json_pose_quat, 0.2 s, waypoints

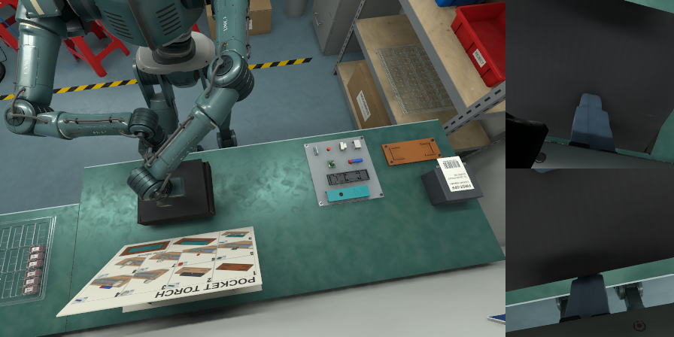R 403 -29 87, 11 0 -99, 1 -100 0, 0. L 515 -17 100, -14 -1 -99, 0 100 -1, 0. Base. Camera 738 203 819, -35 4 -94, 14 99 -1
{"right": {"position": [0.403, -0.029, 0.087], "rotation": [0.001, 0.999, 0.005, 0.054], "gripper": 0.000}, "left": {"position": [0.515, -0.017, 0.100], "rotation": [0.072, 0.002, -0.997, 0.003], "gripper": 0.000}, "base": [0.000, 0.000, 0.000]}

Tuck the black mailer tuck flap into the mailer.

{"right": {"position": [0.399, -0.028, 0.089], "rotation": [0.000, 0.998, 0.004, 0.056]}, "left": {"position": [0.514, -0.017, 0.088], "rotation": [0.066, 0.002, -0.998, 0.003]}, "base": [0.000, 0.000, -0.001]}
